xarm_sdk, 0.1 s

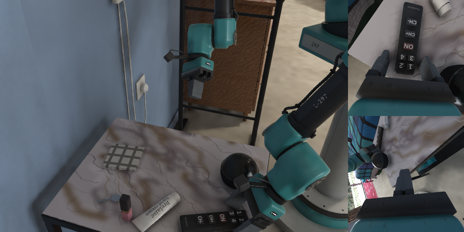R 651 -161 115, 46 61 -64, 22 -78 -58, 0. L 758 208 22, 60 -25 -76, -39 -92 0, 73. Camera 1120 555 669, -39 -70 -60, -88 48 0
right.set_servo_cartesian([651.0, -161.4, 114.7, -137.7, -29.9, -8.5])
right.set_gripper_position(0)
left.set_servo_cartesian([757.6, 207.8, 21.6, -179.7, -40.2, -22.9])
left.set_gripper_position(662)

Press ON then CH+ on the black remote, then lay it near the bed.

right.set_servo_cartesian([651.1, -161.4, 114.7, -137.7, -29.9, -8.5])
right.set_gripper_position(3)
left.set_servo_cartesian([754.5, 208.2, 29.6, -179.6, -40.3, -22.9])
left.set_gripper_position(665)
